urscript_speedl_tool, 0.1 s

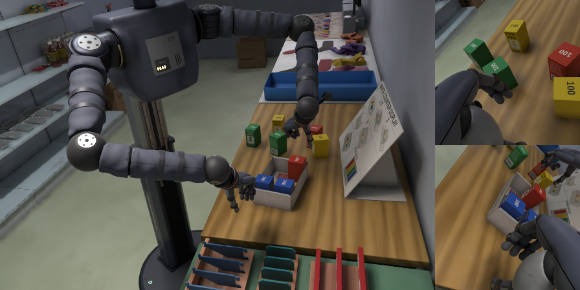R -13 694 866, 8 100 1, 45 -5 89, 39, tips 15 19 124, 21 74 125, 4 74 125, -12 74 122, -21 38 54. L 243 694 1206, 25 96 13, 49 -1 -87, 63, tips 15 -8 125, 24 -85 125, 6 -86 125, -10 -41 65, -22 -40 59. Base. Camera 825, -6 49 87, 99 12 0

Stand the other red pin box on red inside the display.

speedl(in_tool([0.000, 0.000, 0.000, 0.00, 0.00, 0.00]), a=5) # right
rq_move(151) # right
set_thumb([0.000, 0.000, 0.000]) # right
set_index([0.000, 0.000, 0.000]) # right
set_middle([0.000, 0.000, 0.000]) # right
set_ring([0.000, 0.000, 0.000]) # right
set_little([0.000, 0.000, 0.000]) # right
speedl(in_tool([0.128, -0.130, 0.031, -0.33, -0.31, 1.36]), a=5) # left
rq_move(88) # left
set_thumb([0.000, 0.000, 0.000]) # left
set_index([0.000, 0.000, 0.000]) # left
set_middle([0.000, 0.000, 0.000]) # left
set_ring([0.000, 0.000, 0.000]) # left
set_little([0.010, 0.010, 0.011]) # left
set_base([0.000, 0.000, 0.00])
